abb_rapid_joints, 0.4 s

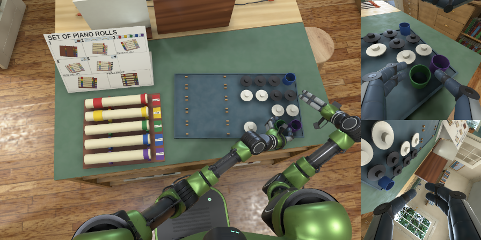R joints 56 15 106 36 -93 -99, 516 -515 173, 80 54 -27, -13 59 79, 17, tips 0 -18 145, 12 17 147, -12 16 147. L joints -61 26 73 38 -44 71, 427 -434 67, 60 -58 -56, -69 -72 0, 56, tips 0 37 146, 12 -36 146, -12 -36 147. Torso joints 608. Base. Camera 159 47 1194, 30 -3 -95, -12 -99 0
T_ROB_R: MoveAbsJ [56.3,14.7,106.5,36.4,-93.5,-98.5], vmax, fine, tool0;
T_ROB_R: g_MoveTo 17.2;
T_ROB_R: Set_thumb [0.0,-17.7,145.3];
T_ROB_R: Set_index [11.5,16.8,146.8];
T_ROB_R: Set_middle [-11.5,16.4,146.5];
T_ROB_L: MoveAbsJ [-61.1,25.7,73.1,38.3,-43.7,70.8], vmax, fine, tool0;
T_ROB_L: g_MoveTo 55.9;
T_ROB_L: Set_thumb [0.0,37.1,145.7];
T_ROB_L: Set_index [11.5,-36.1,146.4];
T_ROB_L: Set_middle [-11.5,-35.8,146.6];
Set_torso [608.1];
Set_base [0.0,0.0,0.0];

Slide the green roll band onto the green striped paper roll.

T_ROB_R: g_MoveTo 17.3;
T_ROB_R: Set_thumb [0.0,-17.3,145.9];
T_ROB_R: Set_index [11.5,16.7,146.8];
T_ROB_R: Set_middle [-11.5,16.7,146.6];
T_ROB_L: MoveAbsJ [-61.1,25.7,67.5,42.4,-39.5,65.4], vmax, fine, tool0;
T_ROB_L: g_MoveTo 33.7;
T_ROB_L: Set_thumb [0.0,24.9,145.7];
T_ROB_L: Set_index [11.5,-24.1,146.4];
T_ROB_L: Set_middle [-11.5,-23.6,146.6];
Set_base [0.0,-0.1,0.0];
